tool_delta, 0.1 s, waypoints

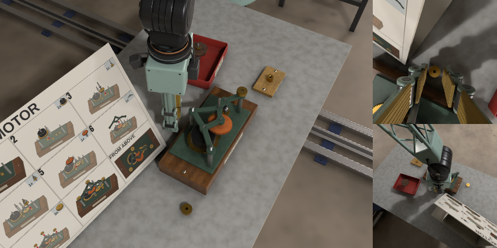R -32 795 588, 0 100 1, 16 -1 99, 33. Camera 834, 0 81 58, 100 0 0

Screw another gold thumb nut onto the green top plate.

R500500512500500500500
